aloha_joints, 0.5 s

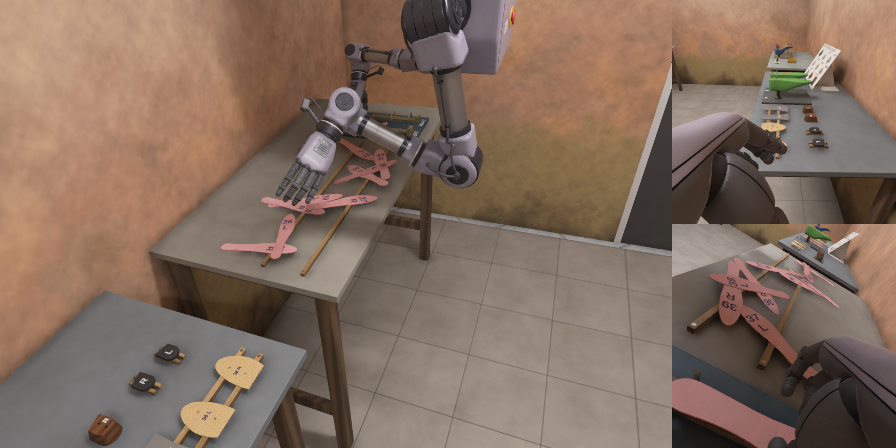R joints 25 27 64 61 -101 -91, 457 -395 864, -12 1 -99, 8 100 0, 23, tips 16 20 109, 23 73 110, 5 44 74, -11 40 66, -27 37 60. L joints -18 -4 133 -51 -88 105, 329 399 1053, 58 21 -79, 28 -96 -6, 96, tips 15 12 123, 26 -105 124, 5 -106 125, -16 -106 122, -40 -102 103. Torso joints 639. Base. Camera -207 1234 1628, 37 -72 -58, -92 -39 -9
[-0.313, -0.062, 2.329, -0.886, -1.528, 1.837, 1.00, 0.015, 0.012, 0.123, 0.026, -0.105, 0.124, 0.005, -0.106, 0.125, -0.016, -0.106, 0.122, -0.040, -0.102, 0.103, 0.431, 0.470, 1.113, 1.061, -1.754, -1.582, 0.24, 0.016, 0.020, 0.109, 0.023, 0.073, 0.110, 0.005, 0.044, 0.074, -0.011, 0.040, 0.066, -0.027, 0.037, 0.060, 0.639, 0.000, 0.000, 0.000]

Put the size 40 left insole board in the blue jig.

[-0.313, -0.061, 2.329, -0.884, -1.529, 1.836, 1.00, 0.015, 0.012, 0.123, 0.026, -0.105, 0.124, 0.005, -0.106, 0.125, -0.016, -0.106, 0.122, -0.040, -0.102, 0.103, 0.723, 0.380, 0.633, 0.856, -1.764, -1.755, 0.31, 0.016, 0.015, 0.109, 0.024, 0.077, 0.110, 0.005, 0.044, 0.075, -0.012, 0.040, 0.066, -0.027, 0.037, 0.060, 0.639, 0.000, 0.000, 0.000]
